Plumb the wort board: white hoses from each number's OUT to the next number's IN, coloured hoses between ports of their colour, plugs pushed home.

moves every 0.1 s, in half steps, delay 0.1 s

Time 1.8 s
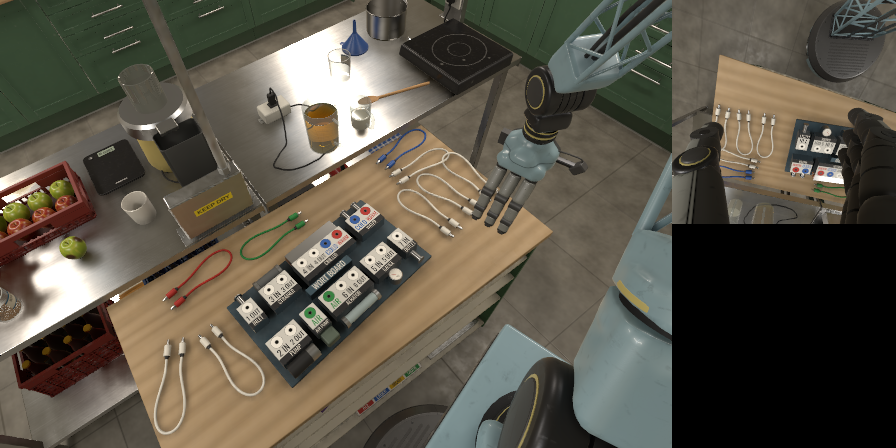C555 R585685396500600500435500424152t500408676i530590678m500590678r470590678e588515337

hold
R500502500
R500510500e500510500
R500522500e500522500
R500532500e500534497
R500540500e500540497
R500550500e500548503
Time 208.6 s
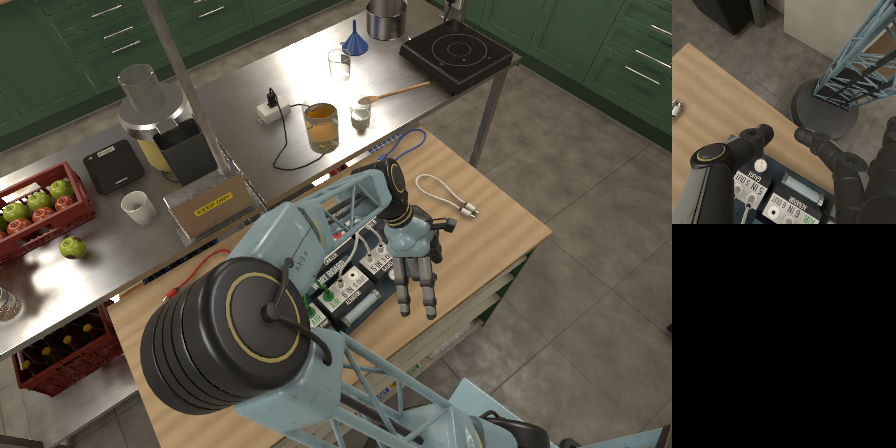C555 R541706365550585483468500405026t500474676i530624657m500524678r470624658e464593284

R511450525493472471500e399608468
R501442533495466472500e411602457
R484426550498456477500e433582443
R464416564500446484500e450562435
R448414571501444490500e459556437
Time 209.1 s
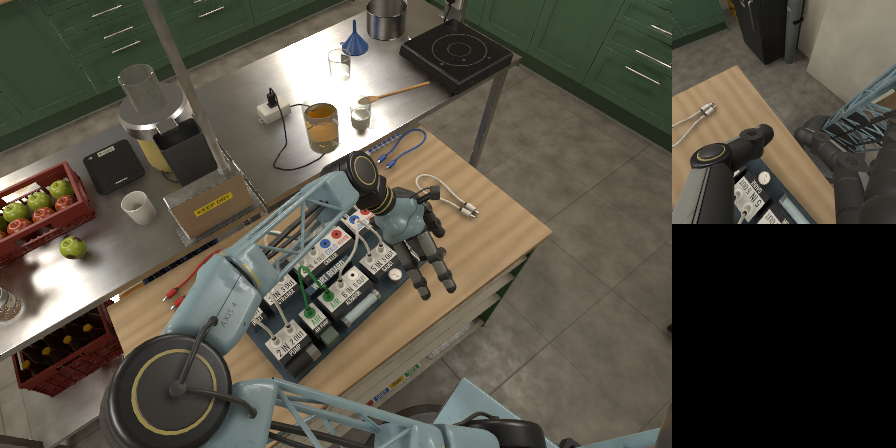C555 R540689375569572501502499400026t500474676i530624657m500524678r470624658e445614272

R435416574502444494500e460562451
R429422576502448494500e471548460
R426424576505450491500e490516463
R427426575509450484500e500498456
R432428566514448478500e504494443
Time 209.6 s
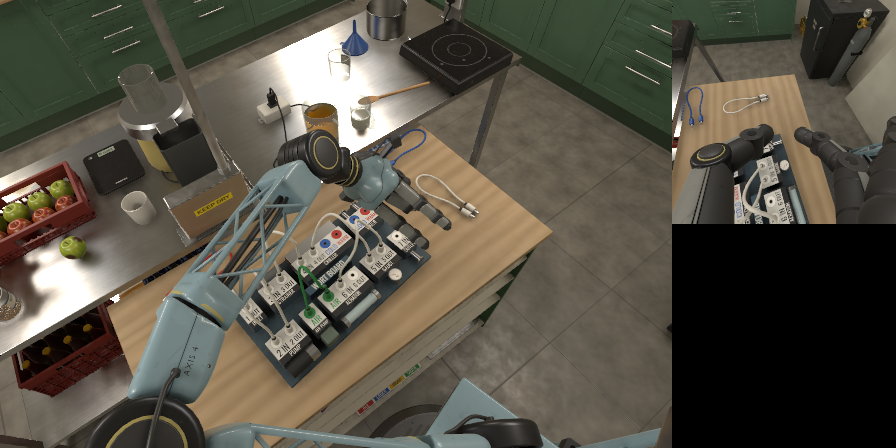C555 R524671393567568530542499409026t500474676i530624657m500524678r470624658e440622264

R445432550519448474500e505496431
R463436532523446475500e517484418
R487442513524444478500e537456406
R504448495523446482500
R518456484520452488500
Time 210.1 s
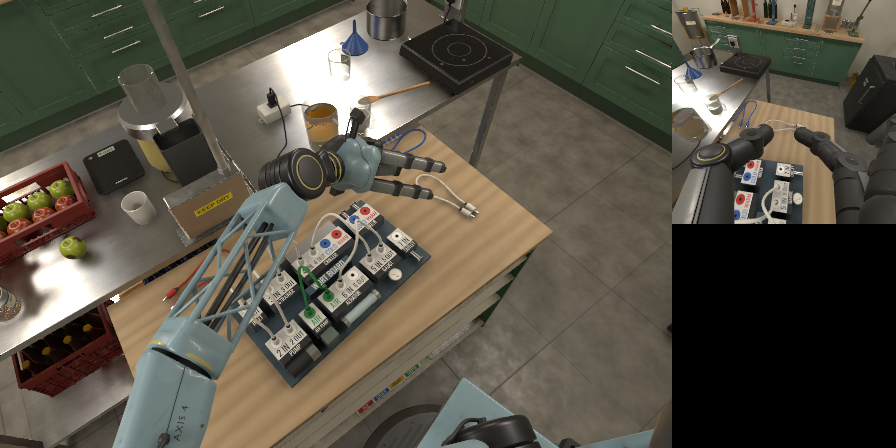C555 R514652403553545572581499441026t500474676i530624657m500524678r470624658e447613242

R521462481516456493500
R525466479512462495500
R528468476511470496500
R528468476510476498500
R526468475508478499500
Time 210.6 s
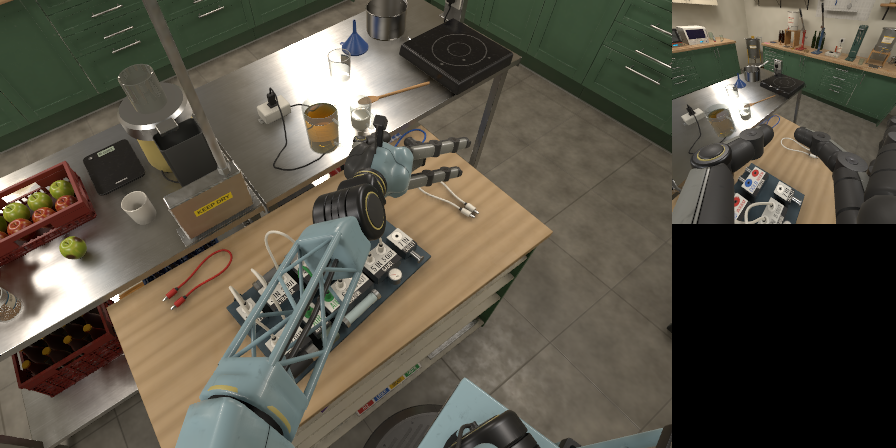C555 R519643398531535588594500467026t500474676i530624657m500524678r470624658e468592229

R531468476507480498500
R531470476504486498500
R524476481503494500500
hold
hold
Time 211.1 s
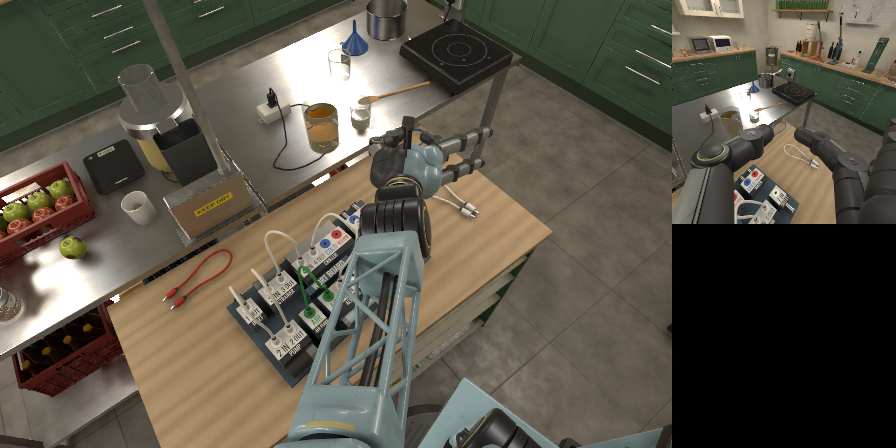C555 R526635392520531593598500479026t500474676i530624657m500524678r470624658e492578220

hold
hold
R497486503507498498500e508496499
R492470509514496499500e517490499
R487448515523494498500e527486499
